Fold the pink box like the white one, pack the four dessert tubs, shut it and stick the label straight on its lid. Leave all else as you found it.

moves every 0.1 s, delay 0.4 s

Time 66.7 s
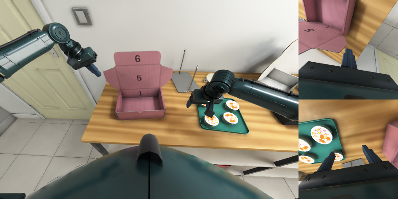C549 R560612338501596529400500504085e618561278 L437588370533593517406535492000e388546291 E500549

R506501497
hold
hold
hold
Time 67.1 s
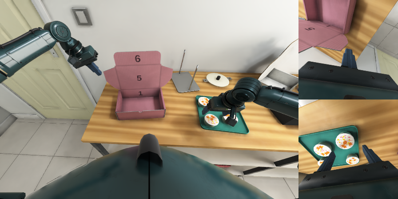C549 R576615330502596526400500509085e628554263 L437588370533593517406534492000e389546293 E500549

R501515500
R501529500499500500497
R501533500
R500527500500499500497
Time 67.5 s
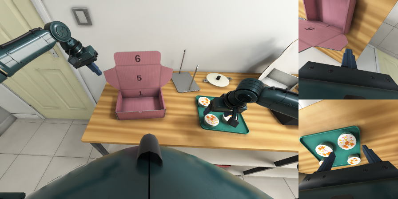C549 R577615330502596526400500509085e628554262 L437588370533593517406534492000e389546293 E500549

R500516499501500500497
R500506499500500499496
hold
R500499501500500500497
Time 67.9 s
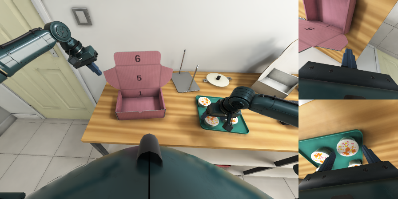C549 R577625330502597525400500509080e627557262 L437588370533593517406534492000e389546293 E500549

hold
R500500500500500500497
hold
R500500500500500500497
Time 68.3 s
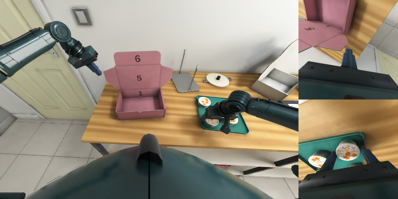C549 R577628330503597525400500509073e627558263 L437588370533593517406534492000e389546293 E500549

hold
R500500500500500500497
hold
R500500500500500500497
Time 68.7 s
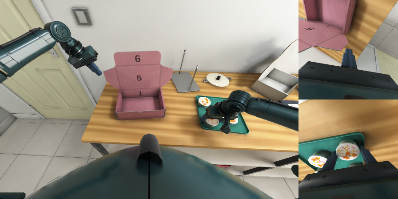C549 R577628330503597525400500509068e627558263 L437588370533593517406534492000e389546293 E500549

R500500500500500500497
R500500500500500500497
R500500500500500500497
R500500500500500500497
R500497500500500500497
R500484500
R498469502500500500497
R490460507500499500500e501488508
R481459515500498500500
